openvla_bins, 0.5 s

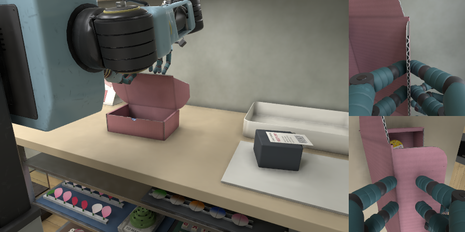R -65 -179 910, -21 97 7, -36 -1 -93, 21, tips 18 -19 131, 19 18 131, -19 19 132, -19 -19 131. L -170 -164 905, 43 -7 90, 12 -98 -13, 0, tips 19 8 130, 19 -4 130, -19 -3 130, -19 10 132. Base. Camera 1223, 1 -95 -33

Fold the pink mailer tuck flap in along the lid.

127 132 130 122 127 130 51 129 133 127 128 128 128 128 128 128 128 128 128 128 128 128 128 128 128 0 128 128 128 128 128 128 128 128 128 128 129 129 128 128 128
